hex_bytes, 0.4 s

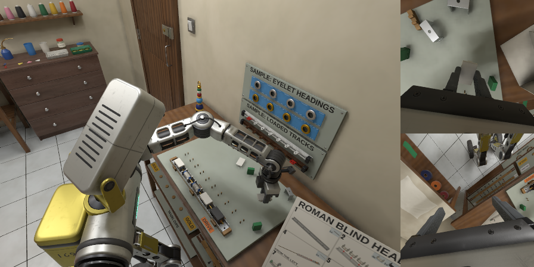R 3 547 67, 0 100 0, -11 0 99, 110. L 249 766 523, 1 100 1, 3 1 -100, 31. Base. Camera 862, -1 64 77, 100 1 0

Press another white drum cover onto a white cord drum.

80080080080080080000035D6907E47F07F5C68CB1800800800
